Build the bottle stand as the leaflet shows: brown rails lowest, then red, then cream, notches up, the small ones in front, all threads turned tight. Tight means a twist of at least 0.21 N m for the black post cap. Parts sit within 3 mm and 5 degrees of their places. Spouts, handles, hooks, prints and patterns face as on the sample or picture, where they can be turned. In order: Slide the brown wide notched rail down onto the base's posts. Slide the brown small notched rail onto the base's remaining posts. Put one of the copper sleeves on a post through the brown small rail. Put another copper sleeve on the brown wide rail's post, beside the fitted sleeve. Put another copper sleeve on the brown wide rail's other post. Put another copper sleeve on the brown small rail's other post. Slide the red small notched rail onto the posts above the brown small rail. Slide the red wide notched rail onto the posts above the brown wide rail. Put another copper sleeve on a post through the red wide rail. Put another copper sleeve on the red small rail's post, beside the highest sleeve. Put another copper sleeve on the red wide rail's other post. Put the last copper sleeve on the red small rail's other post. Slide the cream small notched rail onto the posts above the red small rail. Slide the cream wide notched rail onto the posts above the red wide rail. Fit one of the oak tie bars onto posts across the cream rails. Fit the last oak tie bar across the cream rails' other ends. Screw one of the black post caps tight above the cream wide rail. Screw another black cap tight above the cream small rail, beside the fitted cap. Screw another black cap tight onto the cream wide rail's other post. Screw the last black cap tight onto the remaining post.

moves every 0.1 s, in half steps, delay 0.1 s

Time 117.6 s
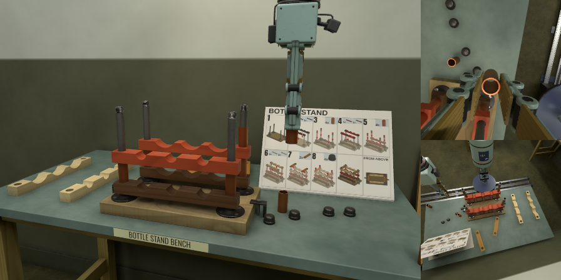C512 R546526434501600500472500404027e487356382

R431424523
R428428526
R424442527
R421458527
R428480526
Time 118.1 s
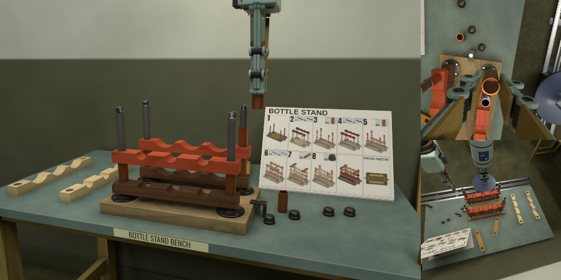C512 R526507441501600500472500404027e468343378

R437498521
R457508514
R476508509
R491506505
hold
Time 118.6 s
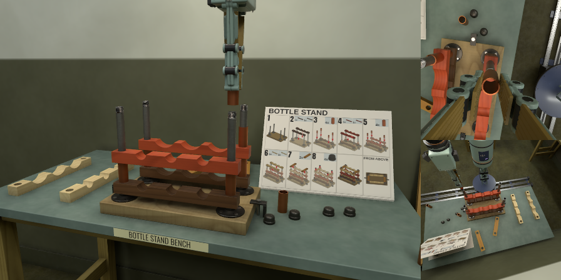C512 R514507445500600499472500404027e460340380

hold
hold
R500514500
R499526498
R500526500
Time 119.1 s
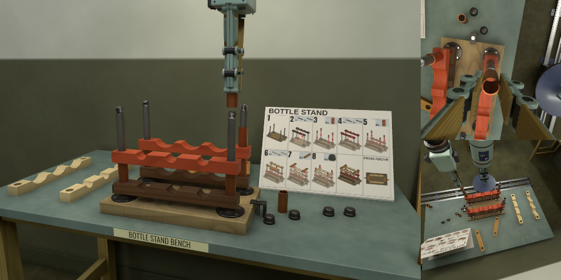C512 R514509445500600500472500404027e461340380

R499514498
R500506500
hold
hold
hold
R500512500
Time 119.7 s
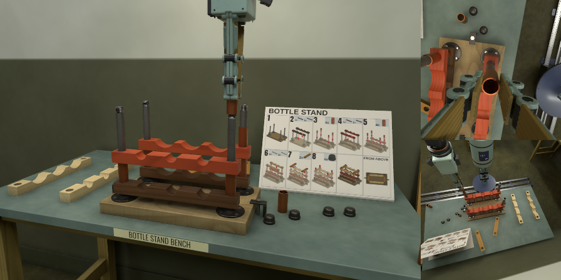C512 R513512445500600500472500404027e462342382

R500530500
R500556500
R500576500
R500586500
R500584500
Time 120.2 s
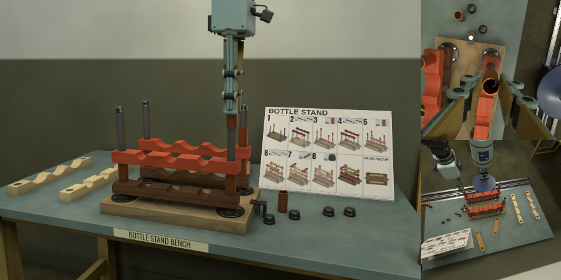C512 R513523445499600499472499404027e467347388

R500570500
R500554500
R500534500
R499520498500500500516
R499508498
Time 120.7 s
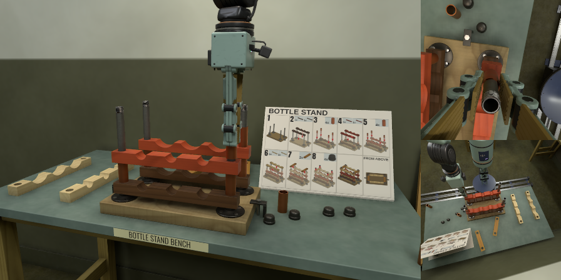C512 R514541445500600499472499404027e474357396

R500502500
hold
hold
hold
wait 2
R500486500
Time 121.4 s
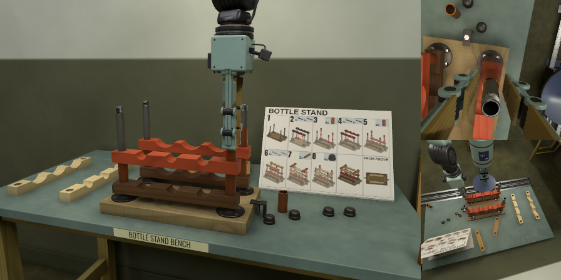C512 R513542445499600499472499404043e474358397

R500468500
R500440500
R500420500
R504408502
R509410505
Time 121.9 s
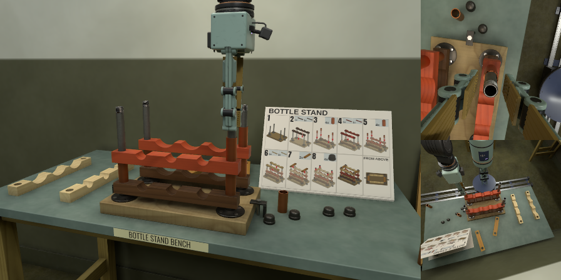C512 R514525445500600500472500404043e467348388

R526430515
R542454525
R557490534
R561520536
R559552537
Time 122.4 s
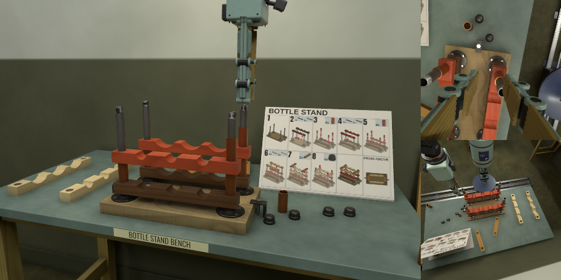C512 R523515451499600499472499404043e468347386

R555576532
R550592529
R544596525
R539598525
R538600523
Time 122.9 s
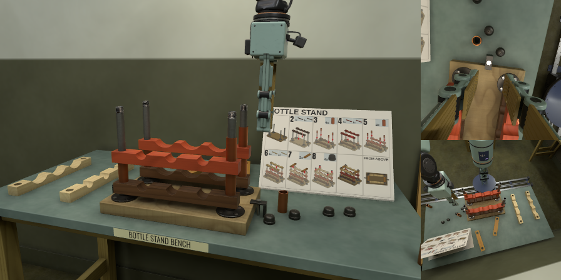C512 R537536459498600498472498404043e483364398

R535602520
R535600520505500496500
R535600520
R532596520
R527584517
